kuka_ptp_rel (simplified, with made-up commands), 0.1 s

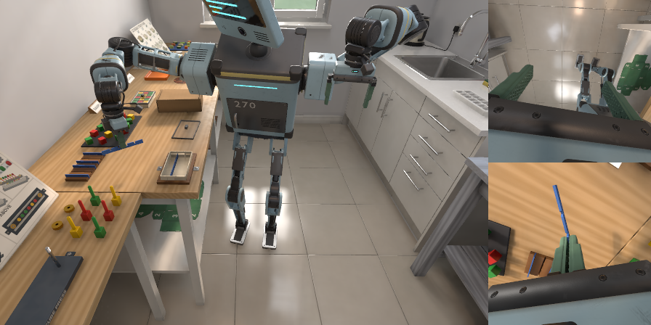R joints 0 107 23 110 -79 79 68, 431 -464 96, 2 -2 -100, 67 74 0, 2. L joints 30 129 27 122 -43 90 -140, 332 320 299, 0 0 -100, 0 -100 0, 110. Torso joints 395. Base. Camera 1206 154 675, -78 -15 -60, -19 98 1

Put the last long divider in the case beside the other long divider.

R: PTP_REL {A1 -0.94, A2 1.55, A3 0.84, A4 2.17, A5 0.35, A6 -1.52, A7 -1.17}
R: GRIP(3.9)
